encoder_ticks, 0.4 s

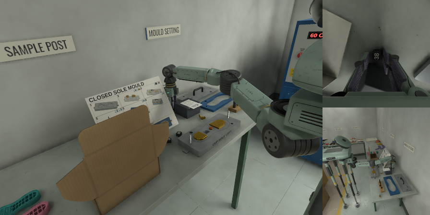R joints 34 103 -98 52 -75 92 -9, 890 -91 30, 0 0 -100, 45 -89 0, 36. Torso joints 560. Base. Camera 116 555 531, 73 -52 -44, -62 -78 -9
2434,3221,933,2643,1196,3095,1947,36,560,0,0,2048

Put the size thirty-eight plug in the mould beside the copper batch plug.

2435,3220,933,2645,1196,3093,1947,10,560,0,0,2048
